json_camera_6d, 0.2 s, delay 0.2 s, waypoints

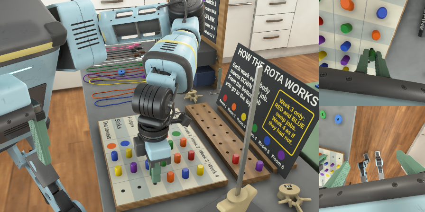R -204 91 371, 1 86 51, -69 37 -62, 110. L -11 168 722, 1 86 51, 28 49 -83, 16. Base. Camera 1307, -1 -86 -51
{"right": {"position": [-0.204, 0.091, 0.371], "rotation": [0.723, 0.344, -0.599, -0.691, 0.374, -0.619], "gripper": 0.110}, "left": {"position": [-0.011, 0.168, 0.722], "rotation": [0.959, -0.153, 0.238, 0.282, 0.488, -0.826], "gripper": 0.016}, "base": [0.000, 0.000, 0.000]}

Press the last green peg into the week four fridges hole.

{"right": {"position": [-0.204, 0.090, 0.371], "rotation": [0.723, 0.344, -0.599, -0.691, 0.375, -0.619], "gripper": 0.110}, "left": {"position": [-0.011, 0.180, 0.729], "rotation": [0.959, -0.150, 0.241, 0.284, 0.490, -0.824], "gripper": 0.000}, "base": [0.000, 0.000, 0.000]}
